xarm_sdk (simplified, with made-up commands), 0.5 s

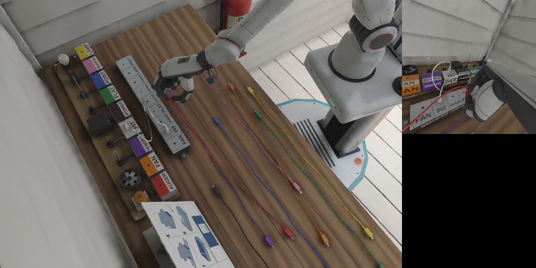R 732 -88 109, 33 18 -93, 80 -57 17, 0, tips 23 50 154, 26 79 157, 9 64 88, -15 61 80, -31 59 73. Base. Camera 843 574 1119, -15 -44 -89, -94 34 0
arm.set_servo_cartesian([731.8, -87.6, 109.2, 169.4, -19.5, 58.2])
arm.set_gripper_position(3)
arm.move_thumb(22.7, 50.2, 153.9)
arm.move_index(25.9, 79.4, 157.1)
arm.move_middle(9.5, 64.5, 88.3)
arm.move_ring(-14.8, 61.0, 79.6)
arm.move_little(-31.4, 59.2, 72.5)
base.move(0.0, 0.0, 0.0)

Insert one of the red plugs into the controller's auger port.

arm.set_servo_cartesian([765.7, -71.7, 89.8, 177.5, -37.5, 45.5])
arm.set_gripper_position(0)
arm.move_thumb(26.8, 74.5, 140.5)
arm.move_index(30.8, 55.9, 141.5)
arm.move_middle(9.5, 64.0, 88.6)
arm.move_ring(-14.3, 60.7, 79.9)
arm.move_little(-30.7, 58.9, 73.1)
base.move(0.0, 0.1, 0.0)
